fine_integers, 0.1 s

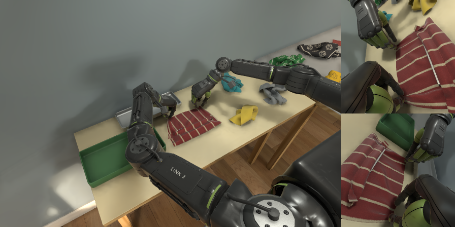R 595 -68 812, 0 2 -100, 17 98 2, 8, tips 15 31 124, 15 63 125, 6 44 74, -10 41 66, -21 39 60. L 605 99 815, 0 1 -100, -17 99 1, 0, tips 13 -41 122, 17 -53 124, 7 -45 63, -10 -43 56, -22 -41 51. Base. Camera 53 390 1515, 59 -32 -74, -50 -87 -2
59537,-6805,81180,-2754,-31260,-316,779,1500,3088,12401,1532,6335,12531,601,4399,7402,-989,4058,6573,-2136,3884,5972,60515,9872,81497,2712,-31267,-99,0,1251,-4130,12215,1664,-5324,12358,654,-4485,6273,-1008,-4339,5566,-2182,-4146,5101,0,0,0

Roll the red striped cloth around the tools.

59488,-6636,81199,-2677,-31176,-611,1681,1482,2514,12402,1484,6828,12525,571,4318,7471,-994,4057,6585,-2093,3894,5999,60436,9832,81296,2718,-31265,-100,10,1758,-6231,11290,2064,-3250,11333,646,-4419,6341,-1021,-4369,5539,-2141,-4136,5129,-4,6,1
